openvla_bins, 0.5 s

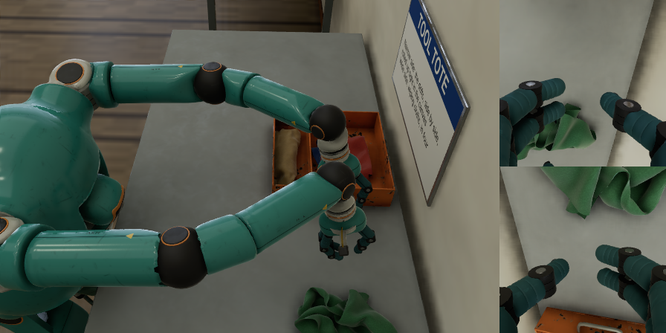R 207 174 1035, 25 63 74, -97 14 20, 23, tips 0 -21 145, 12 19 147, -12 20 146. L 222 87 1114, 29 74 61, 96 -21 -20, 30, tips 0 24 145, 12 -23 147, -12 -23 147. Base. Camera 1022, 0 -70 -71

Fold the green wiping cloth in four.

100 170 102 118 110 148 41 128 130 128 128 126 128 128 126 128 128 128 128 128 128 128 60 128 128 128 128 128 128 128 128 128 128 128 128
